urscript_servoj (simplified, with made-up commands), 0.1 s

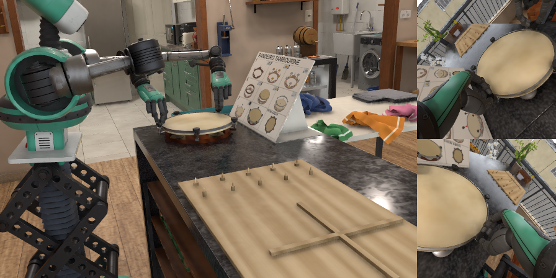R joints 105 -9 -99 94 86 -115 161, 351 85 73, 3 -2 -100, 49 -87 3, 15, tips 16 32 123, 24 61 125, 6 62 125, -10 41 61, -22 40 55. L joints 93 32 -88 44 127 -85 -86, 602 199 76, 0 -4 -100, 10 99 -4, 7, tips 16 -37 123, 23 -58 124, 6 -60 125, -10 -42 59, -22 -40 53. Torso joints 281. Base. Camera 258 -1365 444, 18 94 -30, 98 -20 -6
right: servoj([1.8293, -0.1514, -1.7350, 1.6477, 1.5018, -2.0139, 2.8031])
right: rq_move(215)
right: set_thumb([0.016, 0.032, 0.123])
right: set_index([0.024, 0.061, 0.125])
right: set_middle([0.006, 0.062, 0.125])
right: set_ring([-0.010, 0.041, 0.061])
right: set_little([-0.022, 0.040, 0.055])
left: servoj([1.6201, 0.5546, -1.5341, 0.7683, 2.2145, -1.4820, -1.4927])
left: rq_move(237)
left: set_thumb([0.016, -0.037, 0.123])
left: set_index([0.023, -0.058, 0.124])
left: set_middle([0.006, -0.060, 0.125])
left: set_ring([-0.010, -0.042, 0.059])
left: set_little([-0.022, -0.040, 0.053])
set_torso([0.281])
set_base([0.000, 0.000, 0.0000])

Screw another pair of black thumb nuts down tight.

right: servoj([1.8267, -0.1562, -1.7351, 1.6428, 1.5076, -2.0124, 2.7949])
right: rq_move(254)
right: set_thumb([0.016, 0.035, 0.123])
right: set_index([0.023, 0.057, 0.124])
right: set_middle([0.006, 0.057, 0.124])
right: set_ring([-0.011, 0.041, 0.061])
right: set_little([-0.021, 0.040, 0.055])
left: servoj([1.6159, 0.5509, -1.5380, 0.7632, 2.2136, -1.4847, -1.4882])
left: rq_move(255)
left: set_thumb([0.016, -0.043, 0.120])
left: set_index([0.023, -0.057, 0.124])
left: set_middle([0.005, -0.054, 0.123])
left: set_ring([-0.011, -0.043, 0.057])
left: set_little([-0.022, -0.042, 0.051])
set_base([0.000, 0.000, -0.0003])
